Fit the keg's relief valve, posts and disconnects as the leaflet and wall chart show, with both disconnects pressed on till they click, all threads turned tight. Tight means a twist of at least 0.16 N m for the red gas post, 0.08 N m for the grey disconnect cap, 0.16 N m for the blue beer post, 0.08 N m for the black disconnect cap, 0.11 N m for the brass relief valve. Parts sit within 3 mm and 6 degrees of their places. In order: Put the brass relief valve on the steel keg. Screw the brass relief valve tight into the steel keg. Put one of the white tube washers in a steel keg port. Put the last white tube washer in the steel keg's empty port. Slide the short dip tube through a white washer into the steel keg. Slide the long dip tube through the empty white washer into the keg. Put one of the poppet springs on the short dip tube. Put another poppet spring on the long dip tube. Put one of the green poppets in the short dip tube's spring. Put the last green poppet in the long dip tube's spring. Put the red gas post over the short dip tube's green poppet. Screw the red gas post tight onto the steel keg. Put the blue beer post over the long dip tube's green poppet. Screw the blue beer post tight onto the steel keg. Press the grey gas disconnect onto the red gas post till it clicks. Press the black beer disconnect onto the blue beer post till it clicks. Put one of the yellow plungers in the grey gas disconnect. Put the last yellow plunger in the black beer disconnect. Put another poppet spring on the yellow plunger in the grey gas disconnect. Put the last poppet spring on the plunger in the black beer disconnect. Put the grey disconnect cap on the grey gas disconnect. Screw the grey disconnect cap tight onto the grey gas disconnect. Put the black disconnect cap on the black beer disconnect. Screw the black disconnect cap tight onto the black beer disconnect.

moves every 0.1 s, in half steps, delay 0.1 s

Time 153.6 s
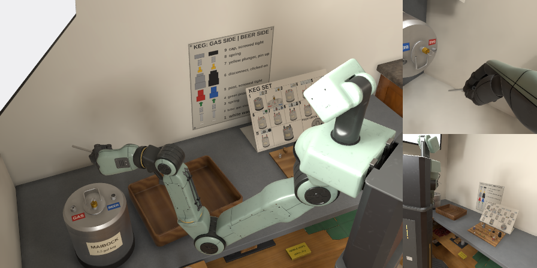C540 R416725501450524583414500449000t521556646i531565649m508560648r487552568e498788466

hold
hold
hold
hold
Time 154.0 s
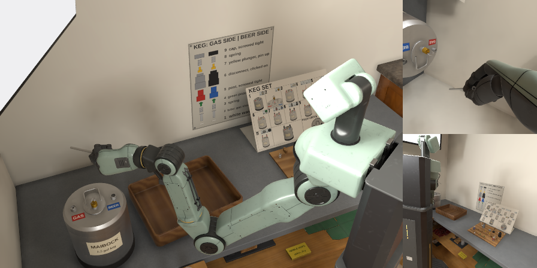C540 R416725501450524583414500449000t521556646i531565649m508560648r487552568e498788466

Rm499495497r500500499
Rt500501499i499497499m499499499r500501497
Rt499494501i500501500m499502501r500501498
Rt499494501m499503501r500499502e506500500
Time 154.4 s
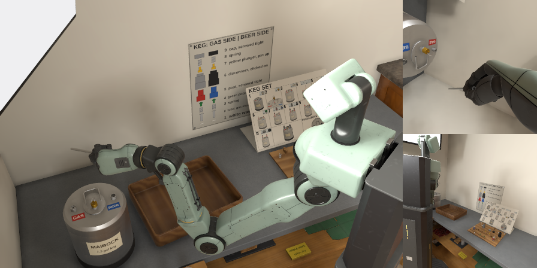C540 R416725501450524583414500449000t521556646i531565650m508560648r486552566e498788466

Rm500502501r500498504
R500502500t499496501r500498505e513498498
Rt500502500i499498500m500498500r500498504e515496498
Rt501510497i498495498m500494497r500499502e515494498
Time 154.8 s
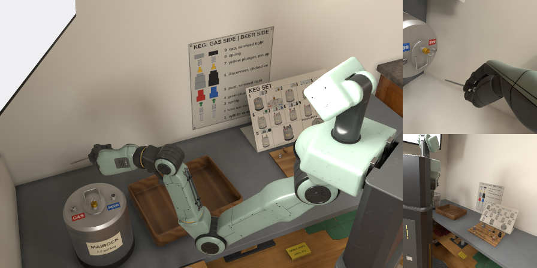C540 R416725501450524583414500449000t520550647i531566649m507563650r487550570e500787465

Rt501515495i498492497m500492496r500500499e515494498
Rt501510497i499495498m500495497r500501497e520494496
Rt500501500i500499500m500499500r500501497e521492497
Rt499496501i500501501m500501501r500501498e524490497
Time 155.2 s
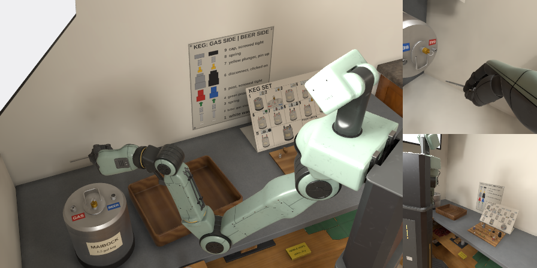C540 R416725501450524583414500449000t521554646i531565649m507561649r487550569e504785465

Rr500500501e527490497
Rr500499502e528488496
Rr500499503e528488496
Rt500507498i499496498m500496498r500499503e531486496
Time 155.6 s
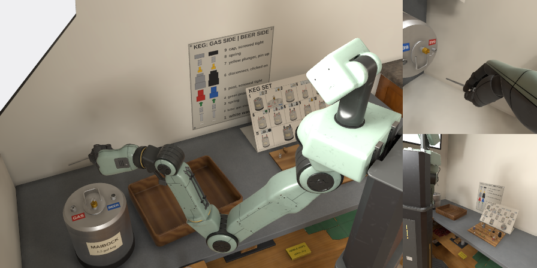C540 R416725501450524583414500449000t520550647i531565650m507563650r487550570e508783464

Rt501515495i498493497m500492496r500500501e534484495
Rt501515495i498493497m500492496r500501498e534482495
Rt500505498i499498499m500496498r500501497e534482495
Rt499497501i500501501m501500500r500501497e534480495
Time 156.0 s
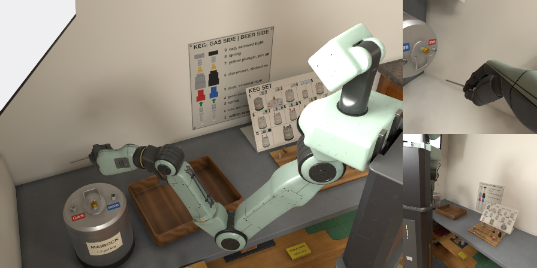C540 R416725501450524583414500449000t520554647i531564649m508561649r487550571e515780463

Rm500501500e534478495
Rm500500499r500500501e534478495
Ri500499499m500499499r500499503e531476496
Rr500499503e531476496
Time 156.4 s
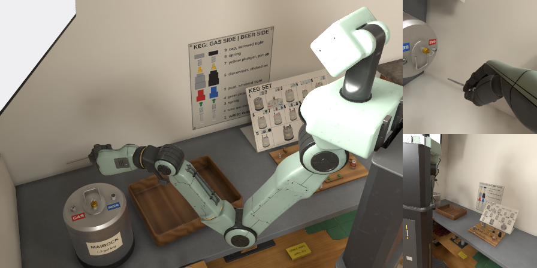C540 R416726501450524583414500449000t520551647i531565650m508563650r487551569e522774462

Rr500499503e531474496
Rt499500500i499500500e531474496
Rm500498500e530474497
Re528472496
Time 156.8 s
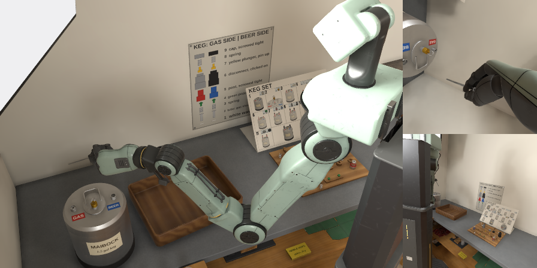C540 R416726501450524583414500449000t520551647i531565649m508563649r487550573e529769461

Re528470496
Re528470496
Ri500499500e527470497
Re525470496
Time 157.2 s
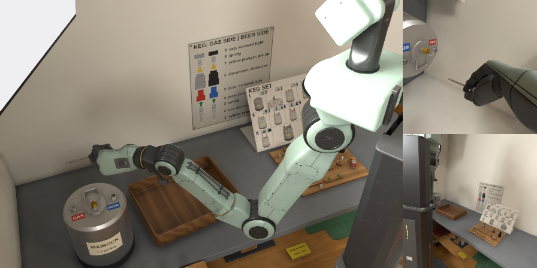C540 R416725501450524583414500449000t520551648i531565650m508562650r487550573e537760460

Re524468497
Re524468497
Re522468496
Re521468497
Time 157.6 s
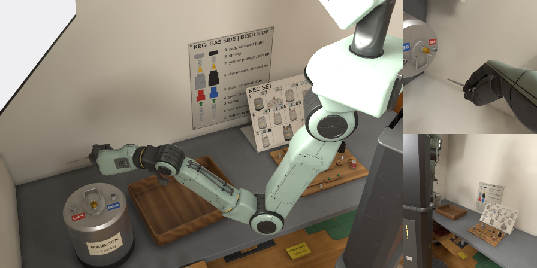C540 R416726501450524583414500449000t520551648i531565650m508562650r487550573e541755460

Re521466497
Re518468498
Re514474499
Re511480499
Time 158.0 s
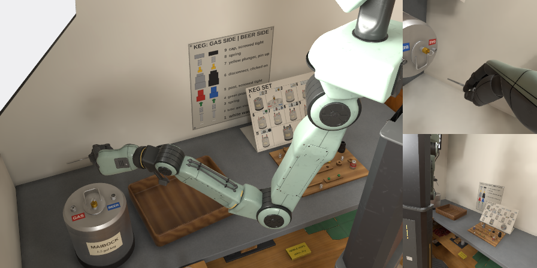C540 R416726501450524583414500449000t520551648i531565650m508562650r487550573e546746459

R500498500e508482500
Re507484498
R500498500
Re506490500
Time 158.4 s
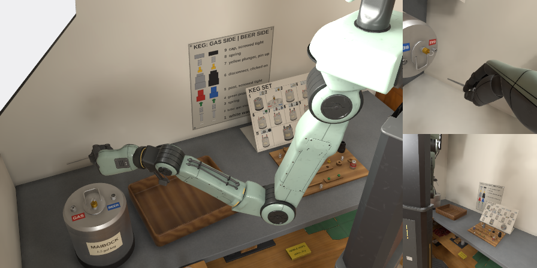C540 R416726501450524583414500449000t520551648i531565650m508562650r487550573e547743459

hold
hold
hold
hold
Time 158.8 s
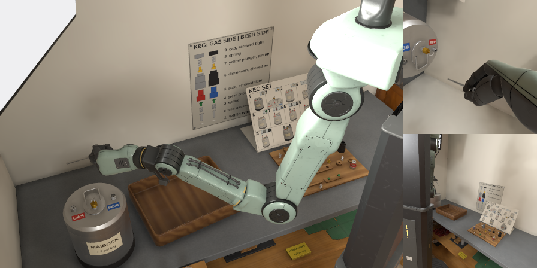C540 R416726501450524583414500449000t520551648i531565650m508562650r487550573e548742459

hold
hold
hold
hold
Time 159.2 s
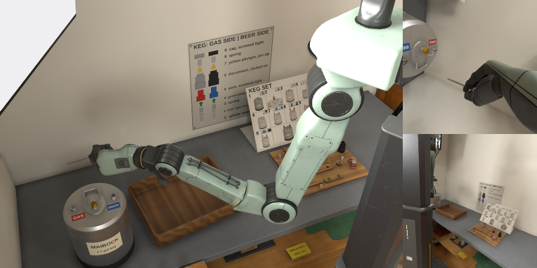C540 R416726501450524583414500449000t520551648i531565650m508562650r487550573e548742459

R501496501494504497500
R501494501490508493500
R500494500487510491500
R500492500484510491500
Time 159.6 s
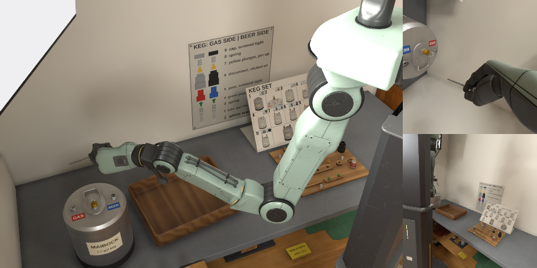C540 R417725501454530584412500452000t520551648i531565650m508562650r487550573e546742459

R500492503482512490500
R500492503482514490500
R500492503481514488500
R500492500481512488500
